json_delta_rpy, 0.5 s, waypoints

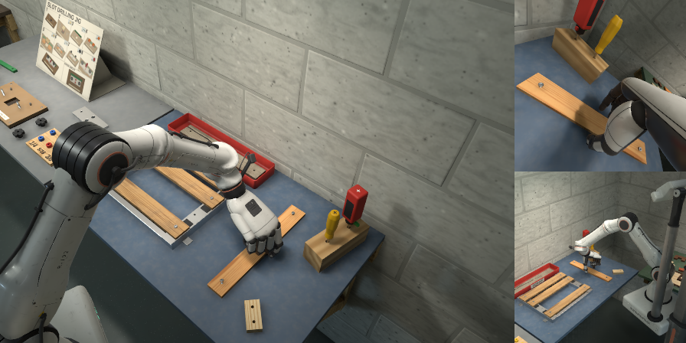R 648 102 886, -1 -1 -100, 28 -96 0, 43, tips 21 22 177, 21 111 178, 9 61 105, -14 57 94, -30 55 84. Base. Camera 251 -463 1875, 39 59 -71, 84 -54 2

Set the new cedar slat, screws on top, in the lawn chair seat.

{"arm": {"position": {"x": 0.8, "y": 0.2, "z": -5.5}, "rotation": {"roll": 0.0, "pitch": -0.1, "yaw": 0.0}, "grip": 0.20, "thumb": {"thumb_x": -0.2, "thumb_y": 12.7, "thumb_z": 0.0}, "index": {"index_x": -0.1, "index_y": -11.0, "index_z": 0.0}, "middle": {"middle_x": 0.0, "middle_y": 0.1, "middle_z": -0.6}, "ring": {"ring_x": -0.1, "ring_y": 0.1, "ring_z": -0.7}, "little": {"little_x": 0.3, "little_y": 0.0, "little_z": 0.0}}}
